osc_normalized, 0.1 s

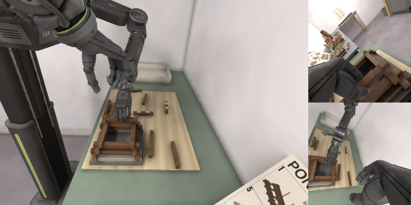R 425 -311 397, 0 0 -100, 50 86 0, 28, tips 12 19 105, 17 60 106, 3 60 105, -11 60 103, -23 62 91. L 376 -69 127, 0 -1 -100, -9 100 -1, 13, tips 13 -26 105, 18 -52 106, 3 -51 105, -10 -50 103, -23 -47 92. Base. Camera 557 -619 556, -7 85 -52, 99 13 8

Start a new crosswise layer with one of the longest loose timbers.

[0.000, 0.000, 0.000, 0.000, 0.000, 0.000, 0.30, 0.000, 0.000, 0.000, 0.000, 0.000, 0.000, 0.000, 0.000, 0.000, 0.000, 0.000, 0.000, 0.000, 0.000, 0.000, -0.001, -0.002, -0.023, 0.003, -0.013, 0.000, 1.00, 0.000, 0.000, 0.000, 0.000, 0.000, 0.000, 0.000, 0.000, 0.000, 0.000, 0.000, 0.000, 0.000, 0.000, 0.000, 0.000, 0.000, 0.000]
